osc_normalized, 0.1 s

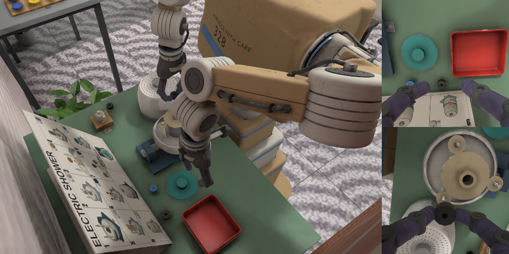R 276 -43 193, 0 0 -100, 98 19 0, 18, tips 0 -18 146, 0 16 146. L 370 202 186, 0 0 -100, 0 100 0, 34, tips 0 26 146, 0 -25 146. Base. Camera 565 477 831, -33 -49 -80, -83 56 0

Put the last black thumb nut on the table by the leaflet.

[0.039, -0.017, 0.021, 0.000, -0.001, -0.290, 0.95, 0.000, 0.000, 0.000, 0.000, 0.000, 0.000, 0.000, 0.000, 0.000, 0.000, 0.000, 0.000, 0.45, 0.000, 0.000, 0.000, 0.000, 0.000, 0.000, 0.000, 0.000, 0.000]
